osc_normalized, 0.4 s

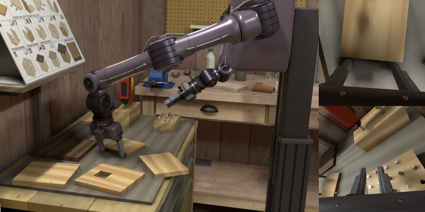R 357 -283 118, 82 11 -56, -27 -79 -55, 22. L 544 85 30, -16 -29 -94, -88 47 1, 80. Base. Camera 293 1545 595, 5 -96 -26, -100 -6 2

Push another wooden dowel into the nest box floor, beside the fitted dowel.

[-0.103, -0.221, -0.032, -0.526, -0.276, 0.201, 0.60, 0.000, 0.000, 0.000, 0.000, 0.000, 0.000, -0.45, 0.000, 0.000, 0.000]
